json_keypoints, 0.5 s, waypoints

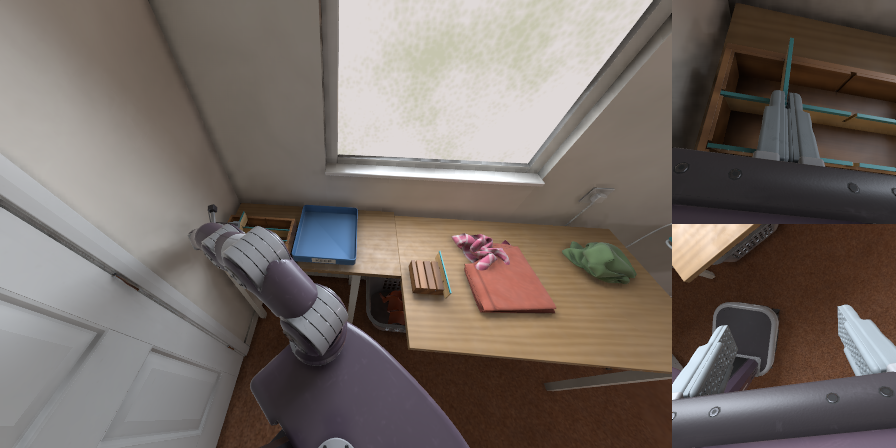R 243 -313 333, 36 14 -92, 30 -95 -2, 94. L 103 795 113, 59 52 -62, 67 -74 0, 3. Base. Head 47 50. Camera -8 59 842, 44 47 -76, 73 -69 0
{"right": {"points": [200.2, -329.2, 443.7, 226.1, -258.6, 334.2, 260.7, -367.2, 331.7]}, "left": {"points": [33.0, 732.3, 187.6, 110.9, 786.6, 113.3, 95.8, 803.4, 113.3]}, "base": [0.0, 0.0, 0.000], "head": [0.815, 0.867]}

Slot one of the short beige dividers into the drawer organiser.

{"right": {"points": [200.3, -329.5, 443.7, 226.2, -258.8, 334.2, 260.7, -367.4, 331.6]}, "left": {"points": [33.5, 731.3, 177.5, 110.4, 786.7, 103.2, 97.1, 801.6, 103.2]}}
